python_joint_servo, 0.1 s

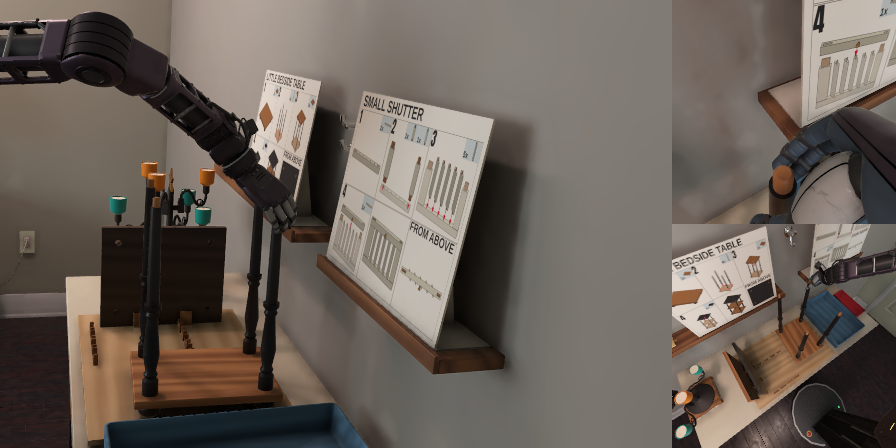R joints 104 35 -131 82 60 -40 136, 661 -193 399, 35 46 -81, 60 -78 -18, 34, tips 13 16 104, 18 63 106, 4 63 105, -11 63 102, -23 65 92. Torso joints 902. Base. Camera 271 -1473 707, 36 91 -23, 93 -35 9
arm.servo_j([1.812, 0.617, -2.280, 1.434, 1.053, -0.701, 2.381])
arm.gripper.move(0.034)
arm.move_thumb(0.013, 0.016, 0.104)
arm.move_index(0.018, 0.063, 0.106)
arm.move_middle(0.004, 0.063, 0.105)
arm.move_ring(-0.011, 0.063, 0.102)
arm.move_little(-0.023, 0.065, 0.092)
torso.move(0.902)
base.move(0.000, 0.000, 0.000)

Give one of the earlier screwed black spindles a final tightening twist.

arm.servo_j([1.775, 0.674, -2.204, 1.406, 1.143, -0.627, 2.142])
arm.gripper.move(0.033)
arm.move_middle(0.003, 0.063, 0.106)
arm.move_ring(-0.010, 0.063, 0.102)
arm.move_little(-0.023, 0.064, 0.092)
